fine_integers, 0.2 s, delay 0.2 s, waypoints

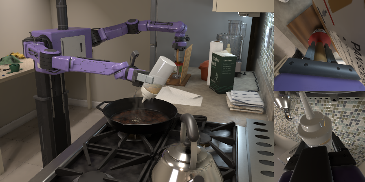R 848 -265 1132, 98 -19 -3, 18 95 -26, 74. L 578 534 1059, 0 0 -100, 89 -45 0, 30. Base. Camera 1352 -1196 1428, -52 80 -31, 84 54 0
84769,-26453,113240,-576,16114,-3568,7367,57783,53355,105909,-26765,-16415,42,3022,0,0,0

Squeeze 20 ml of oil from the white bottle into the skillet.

84790,-26395,113222,-614,16103,-3611,6557,57780,53449,105481,-26770,-16417,115,129,0,0,0
